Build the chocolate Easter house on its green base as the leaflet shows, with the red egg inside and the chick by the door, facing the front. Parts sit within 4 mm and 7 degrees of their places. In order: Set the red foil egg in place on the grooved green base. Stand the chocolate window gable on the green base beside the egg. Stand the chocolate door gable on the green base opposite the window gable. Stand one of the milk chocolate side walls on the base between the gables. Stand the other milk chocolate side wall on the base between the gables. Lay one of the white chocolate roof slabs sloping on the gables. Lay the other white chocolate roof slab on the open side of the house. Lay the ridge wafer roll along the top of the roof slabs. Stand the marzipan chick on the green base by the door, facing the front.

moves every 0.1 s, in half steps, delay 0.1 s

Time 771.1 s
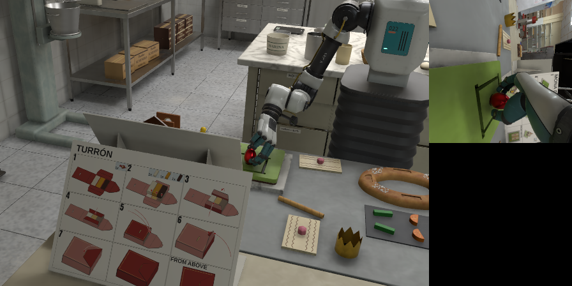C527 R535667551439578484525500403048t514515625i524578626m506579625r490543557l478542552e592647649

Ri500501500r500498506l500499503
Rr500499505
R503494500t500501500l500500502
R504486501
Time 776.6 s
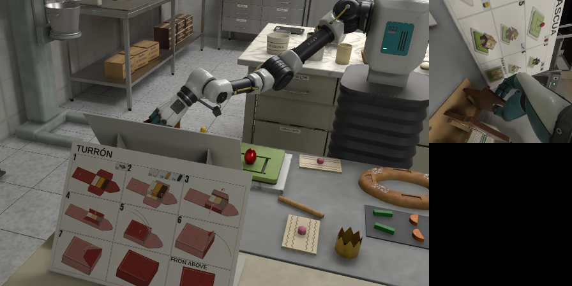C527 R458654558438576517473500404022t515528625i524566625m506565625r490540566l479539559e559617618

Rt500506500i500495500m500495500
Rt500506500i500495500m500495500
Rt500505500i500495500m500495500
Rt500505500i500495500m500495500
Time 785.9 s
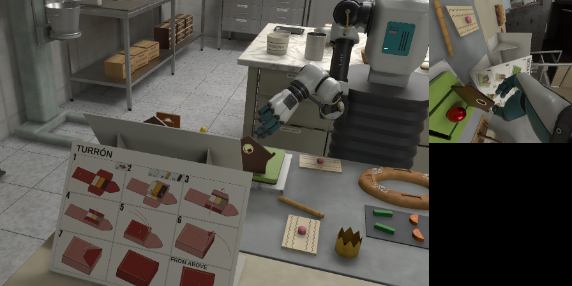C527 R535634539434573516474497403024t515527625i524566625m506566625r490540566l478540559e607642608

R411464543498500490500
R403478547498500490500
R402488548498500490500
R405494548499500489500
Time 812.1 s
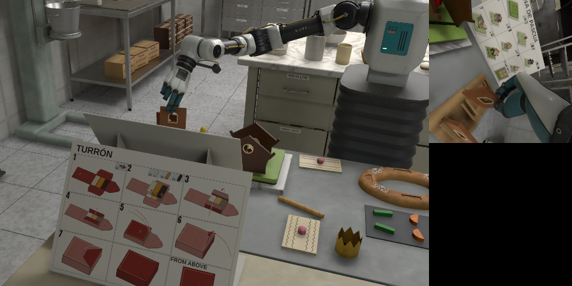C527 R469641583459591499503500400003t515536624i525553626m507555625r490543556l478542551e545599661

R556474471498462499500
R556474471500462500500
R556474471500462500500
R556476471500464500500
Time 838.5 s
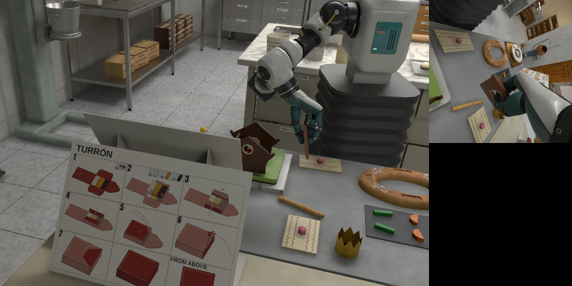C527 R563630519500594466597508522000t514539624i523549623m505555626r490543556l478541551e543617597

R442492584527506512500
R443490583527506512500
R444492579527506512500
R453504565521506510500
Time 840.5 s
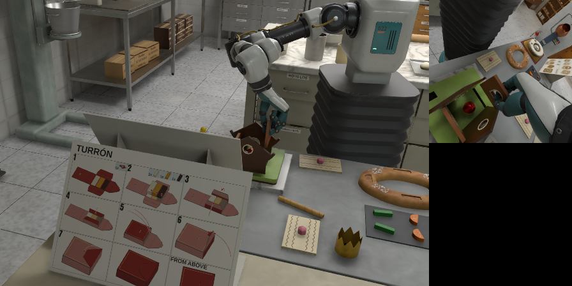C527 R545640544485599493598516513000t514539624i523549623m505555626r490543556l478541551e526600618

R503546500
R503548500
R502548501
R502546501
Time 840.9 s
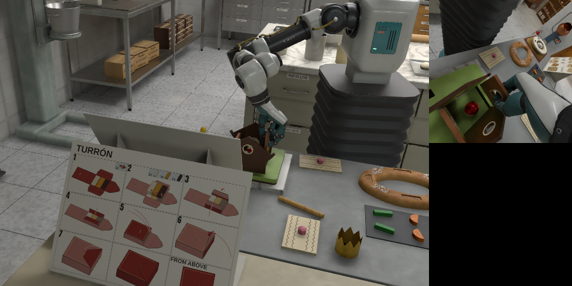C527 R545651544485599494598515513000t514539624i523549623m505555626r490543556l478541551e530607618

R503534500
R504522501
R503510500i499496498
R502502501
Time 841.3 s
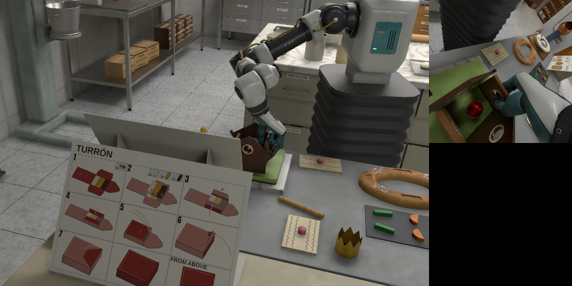C527 R545657544485599493598515513000t514539624i523549623m505555626r490543556l478541551e532612618

R502496501
hold
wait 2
R503498500
R502504501500502500500
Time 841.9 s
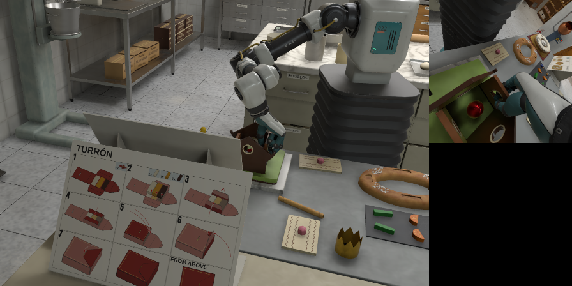C527 R545657544485599493598516513000t514539624i523549623m505555626r490543556l478541551e532612619

R502508501
R502508501
R503508500
R502508501
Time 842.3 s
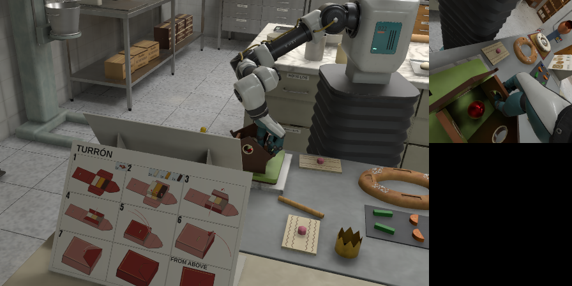C527 R545659544485599493598516512000t514539624i523549623m505555626r490543556l478541551e533613619

R502508501
R503506500
R503506500
R503506500
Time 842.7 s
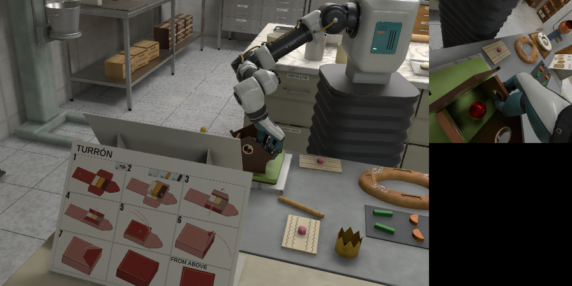C527 R545661544485599494598515512000t514539624i523549623m505555626r490543556l478541551e534615619

R502506501
hold
hold
hold
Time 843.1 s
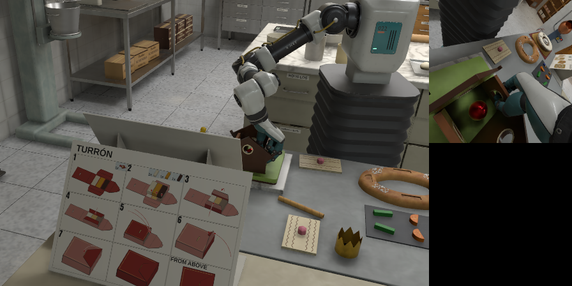C527 R545662544485599493598516512000t514539624i523549623m505555626r490543556l478541551e534615619

hold
hold
Rt498507497i499498499m500494497
Rt500501500i500499500m500499500
Rt500498500i500502500m500502500
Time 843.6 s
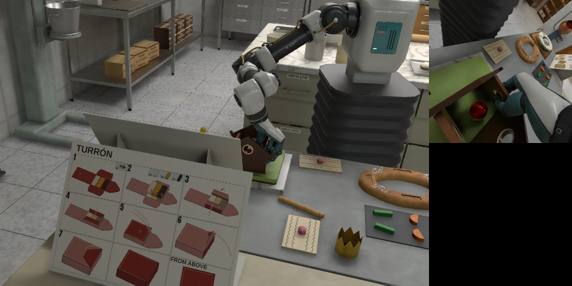C527 R545662544485599493598516512000t514538624i522549623m505556626r490543556l478541551e534615619

Rt500496500i501504500m500504500
R501500498t500492500i501510501m500509499r500499501l500499501
Rt500485500i501518502m500515499r500498504l501497503
Rt501488500i501516502m500511499r500499504l500498506
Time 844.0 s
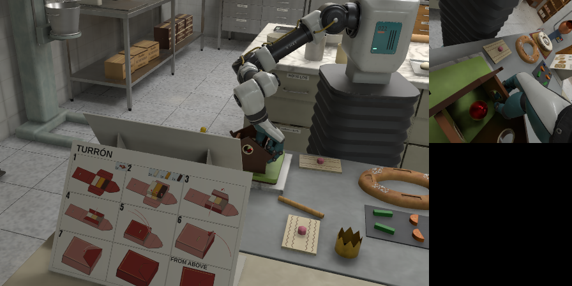C527 R545662544485599493598516512015t514530624i523556623m505565626r490542557l478540552e534615619

Rt501493500i501518502m501506500r500499508l500499506
Ri500516502r500499507l500500503
Ri500505501r500499505l500501503
R503494500i500498500l501500503
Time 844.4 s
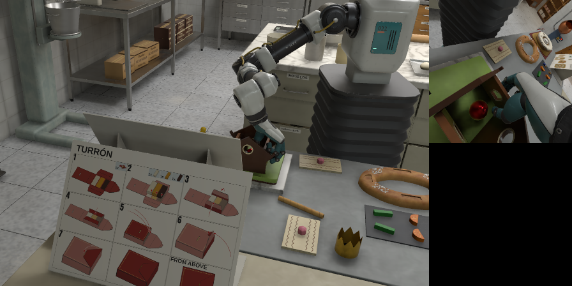C527 R545663544485599493598515512035t515523624i524575625m506571626r490540565l478539557e534615619

R506486500
R508478499i500497500l501500503
R507470498
R504460498l499500500
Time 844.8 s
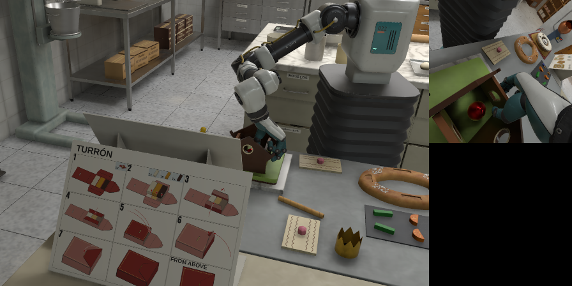C527 R545659544485599493598516512032t515523624i524570625m506571626r490540566l479539561e533613619

R503446500l500500499
R503438503
R503438503
R502446501
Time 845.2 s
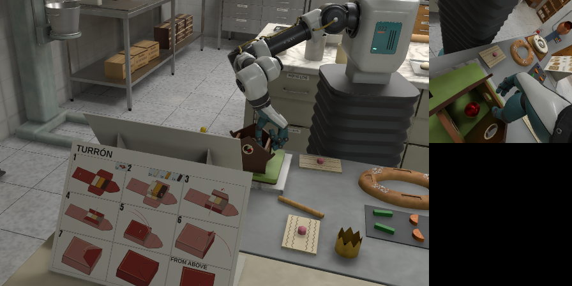C527 R545648544485599493598516512032t515523624i524570625m506571626r490540566l479539560e529605619

R503460500
R503476500
hold
hold
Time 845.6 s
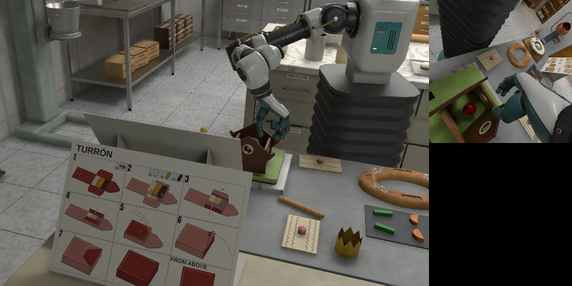C527 R545642544485599493598516512032t515523624i524570625m506571626r490540566l479539560e527601618

R503496500
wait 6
R501498498
hold
hold
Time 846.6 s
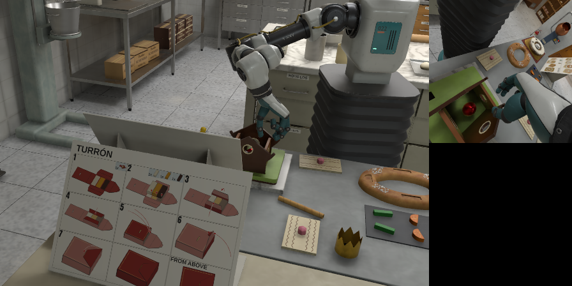C527 R545642543485599493598515512032t515523624i524570625m506571626r490540566l479539560e527602618

hold
R497484497501504498500
R492472494504510498500
R483464486507518498500
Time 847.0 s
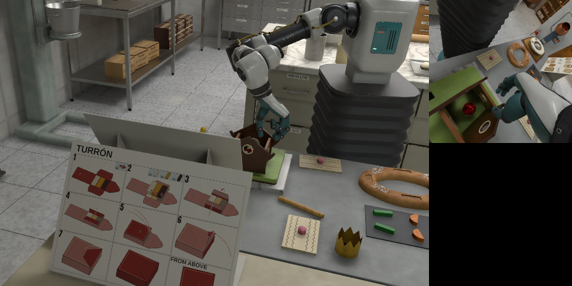C527 R545640543486599494598515510032t515523624i524570625m506571626r490540566l479539560e527601617

R477466481508524496500
R471478475511528493500
R469490474512530495500
R469496474514532493500
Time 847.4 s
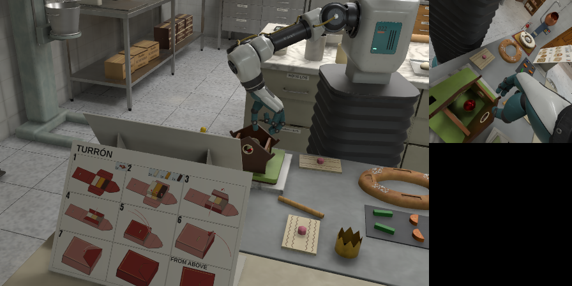C527 R539635539490599504599511493032t515523624i524570625m506571626r490540566l479539560e530604610

R468498476512532492500
R468498476509530492500
R470498477509530492500
R474506481508526494500
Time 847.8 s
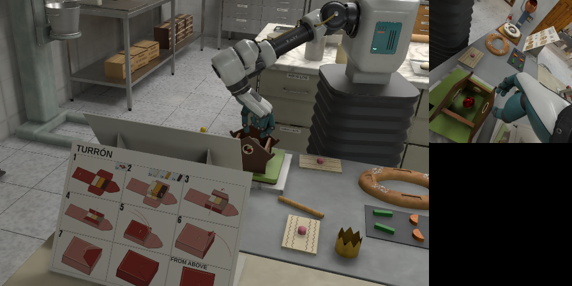C527 R532635534498599514596506471032t515523624i524570625m506571626r490540566l479539560e533606603

R480518486505520494500
R488532492503512497500
R498542499
R503540503
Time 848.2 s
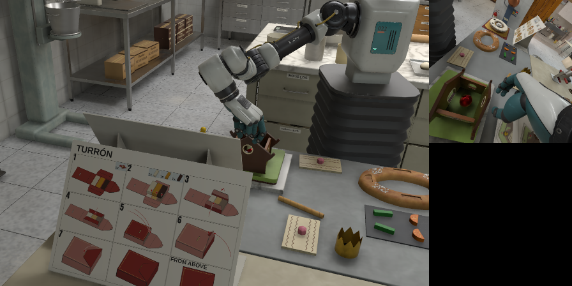C527 R528641531504598518591503459032t515523624i524570625m506571626r490540566l479539560e536608600

R503530505
R505514507
R505502510
R504496508
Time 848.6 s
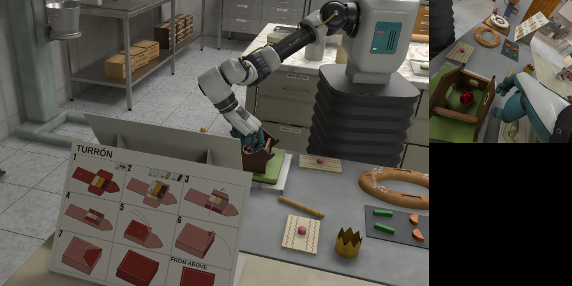C527 R529647532504598518591504460032t515523624i524570625m506571626r490540566l479539560e536609602

R504496508
R504496508
R505494507
R503492503
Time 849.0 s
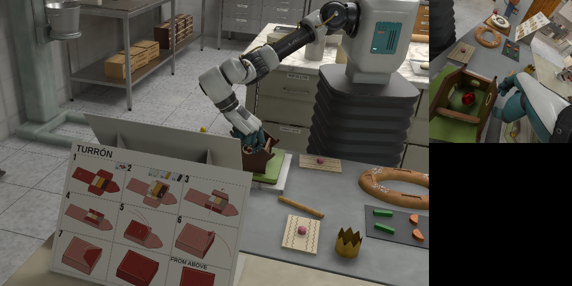C527 R529647533504598517591504460032t515523624i524570625m506571626r490540566l479539560e535609604

R501488498
R505480494
R512472492
R520458488
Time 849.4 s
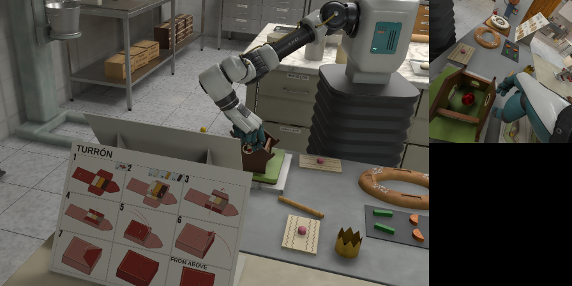C527 R530644532504598517591504460032t515523624i524570625m506571626r490540566l479539560e535608602

R526448485
R524454487
R518466491
R510482498
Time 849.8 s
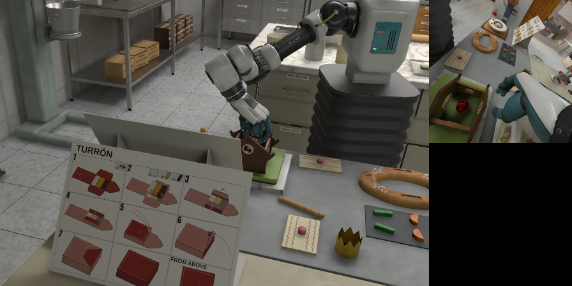C527 R534636529503598517591504460032t515523624i524570625m506571626r490540566l479539560e536607599

hold
hold
hold
hold
hold
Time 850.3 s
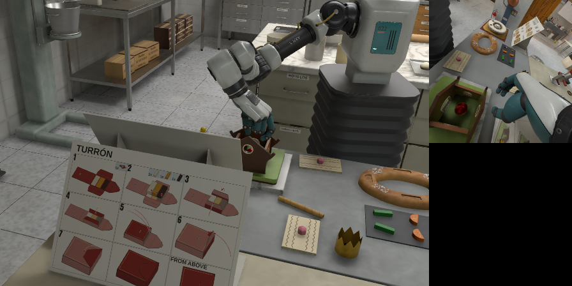C527 R534634529504598517591504460032t515523624i524570625m506571626r490540566l479539560e536607599

R505496504
hold
hold
hold
R493506505
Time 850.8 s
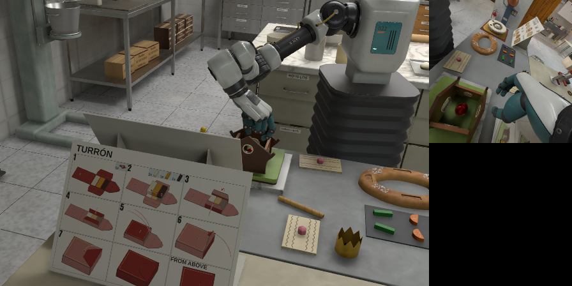C527 R534634529504598518591504460032t515523624i524570625m506571626r490540566l479539560e536607599

R485518511
R477532515
R475540518
R483540514
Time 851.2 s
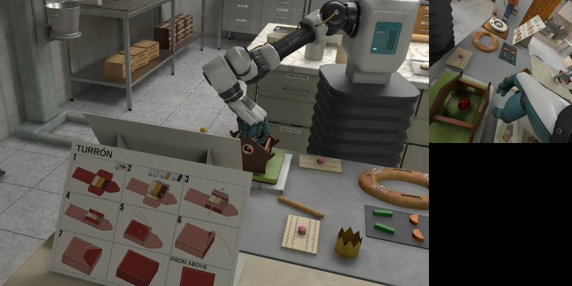C527 R530641532504598518591504460032t515523624i524570625m506571626r490540566l479539560e535608602

R495534509
R502522507
R505508507
R505498510
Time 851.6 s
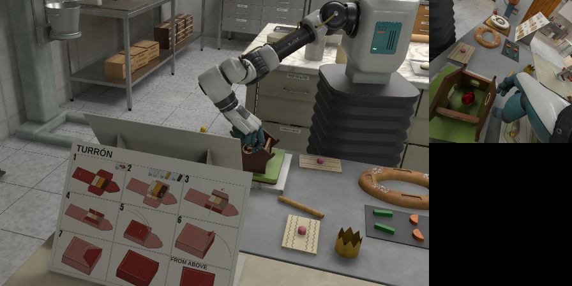C527 R529647533504598517591504460032t515523624i524570625m506571626r490540566l479539560e535609603

R505496510
R504496508
R503496505
hold
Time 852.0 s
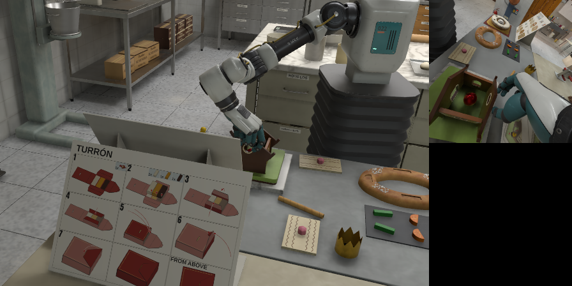C527 R529647534504598517591504460032t515523624i524570625m506571626r490540566l479539560e534608605

R504494501
R504490498
R505484494
R516476487
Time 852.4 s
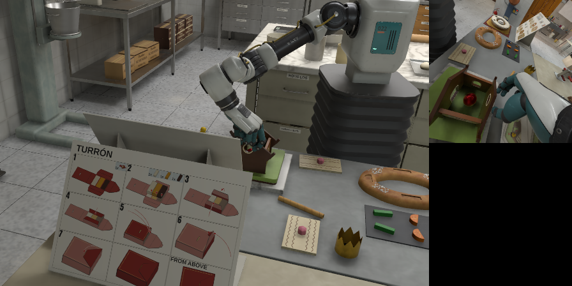C527 R530645534504598517591504460032t515523624i524570625m506571626r490540566l479539560e534608604

R529470485
R541460482
R542458481
R534464484
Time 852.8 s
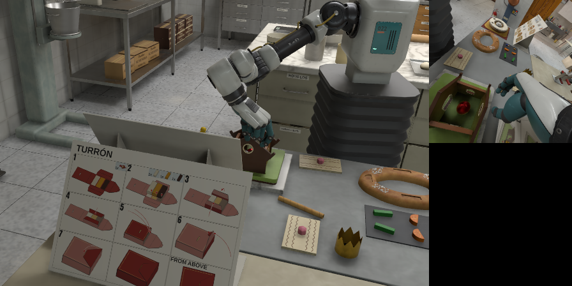C527 R536638530503598517591504460032t515523624i524570625m506571626r490540566l479539560e536609601

R523476491
R513486498
hold
hold
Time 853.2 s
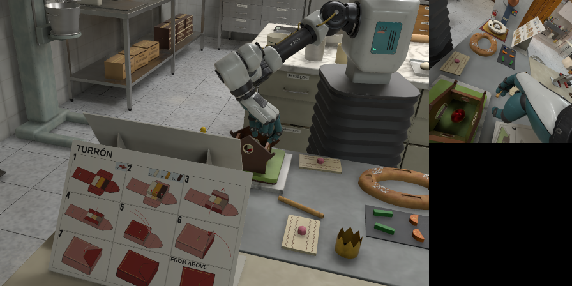C527 R539636528504598517591504460032t515523624i524570625m506571626r490540566l479539560e537609599

hold
Rt500499500i500502500m500499499
Rt500492502i499511502m499491494
Rt500479502i497521502m499480479
Rt500471500i495529499m500475461
Rt501473497i495524497m500483459
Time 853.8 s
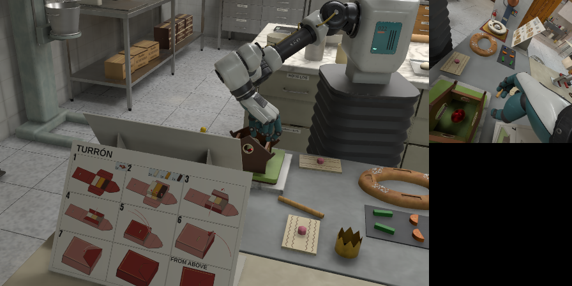C527 R539636528504598517591504460046t515510627i522586628m506555612r490540566l479539560e537609599

Ri494514496m501495475
Rt500492498m501498490
Rm500499495
Ri499501500m500499496
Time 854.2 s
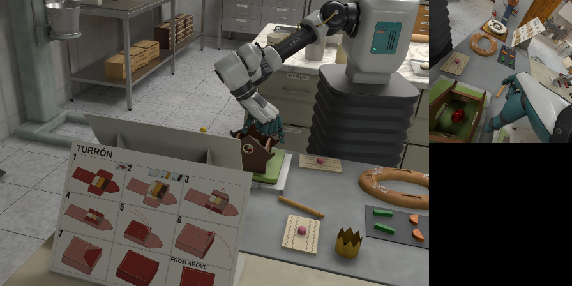C527 R539636528504598517591504460071t515488623i516605624m506544578r490540566l479539560e537609599

hold
hold
hold
R508504491496498502500t500512502i500489502
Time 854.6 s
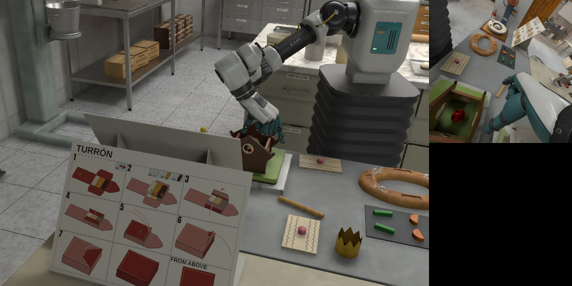C527 R539636528504598517591504460072t515488623i515606624m506543575r490540566l479539560e537609599

R514512480489498504500i500489502
R524522463482496506500t500514501i500487501
R533530449474496509500t500510500i500489500
R541538435470494511500t500509500i500490500
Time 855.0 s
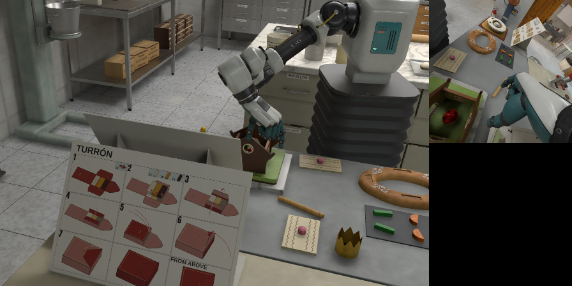C527 R542640522500600508592503461051t515502625i515592626m506543575r490540566l479539560e541614596

R544544430466494513500t500510500i500489500
R543544427464492512500t500510500i500489500
R543546427463492513500t500509500i500490500
R542546425461494512500t500508500i500495500
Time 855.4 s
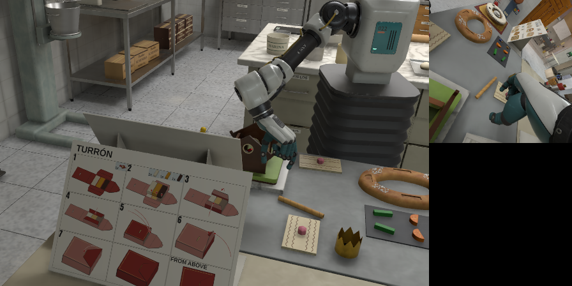C527 R550650506492598484594502466032t515513625i515578626m506543575r490540566l479539560e553623591

R543548427461494512500t500499499i500497499
R541548427463494510500t500505499i500491499m500500498r500500499l500500498
R542546428463494510500t500500499i500498500m500501500r500501500l500500499
R537540434467496508500t500507499i500494499m500500499r500500499
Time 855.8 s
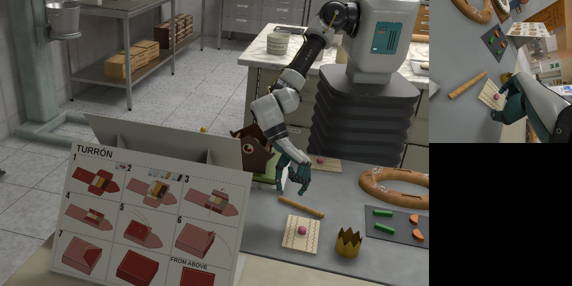C527 R559660488486590458595500470024t515518624i515571625m506543573r490540565l479539559e565630587

R531534448472496508500t500501500i500503500m500500501r500500501l500500501
R521522463479496506500
R514512478486498504500
R506502492493500502500
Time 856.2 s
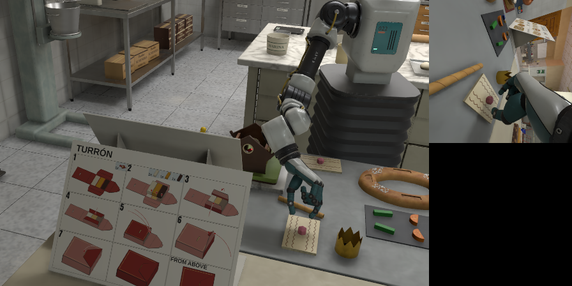C527 R564667477484580443596500473022t515520624i515572625m506543574r490540566l478539560e572631584

hold
hold
R502496501
hold
hold
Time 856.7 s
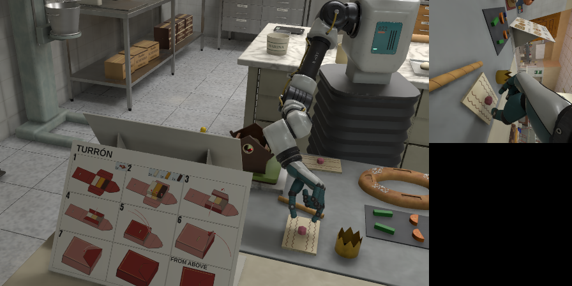C527 R565668476483579441596500473023t515520624i515573625m506543574r490540566l478539560e572631584

hold
R504504498
R502514494
R502524491
R501528490
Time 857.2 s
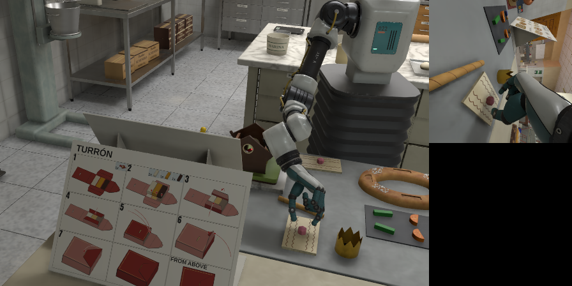C527 R565671475483579441596500473023t515520624i515573625m506543574r490540566l478539560e573631583

R501522493499500502500
R500512497
R502506501
hold
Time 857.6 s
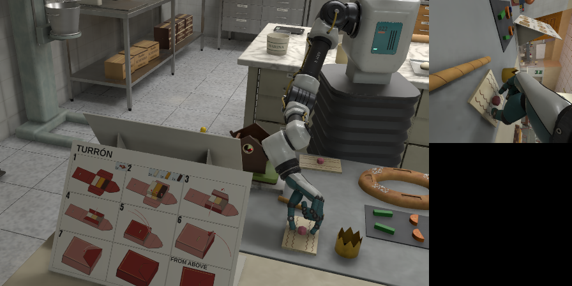C527 R564675473483579441596500473023t515520624i515573625m506543574r490540566l478539560e574630581

hold
Rt500504500i500496500
hold
Rt500504500
Rt500503500i500496500
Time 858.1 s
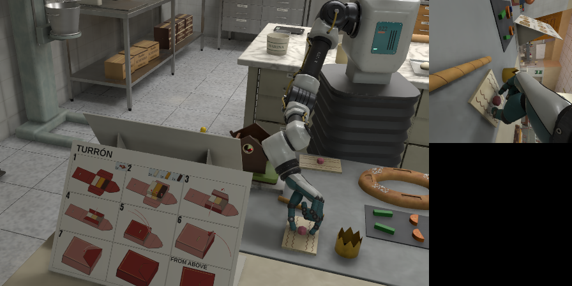C527 R565675473483579441596500473018t515523624i515570625m506543574r490540566l478539560e574630581

Rt500503500i500496500
Rt500503500
Rt500503500i500496500
Rt500503500i500496500
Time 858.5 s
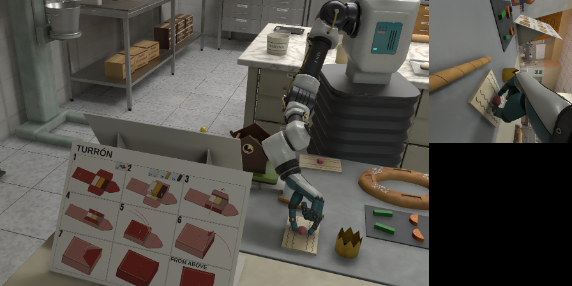C527 R565675473483579441596500473013t515527624i516566625m506543574r490540566l478539560e574630581

Rt500503500i500496500
Rt500499500i500496500
Ri500495500
Rt500504499i500496499
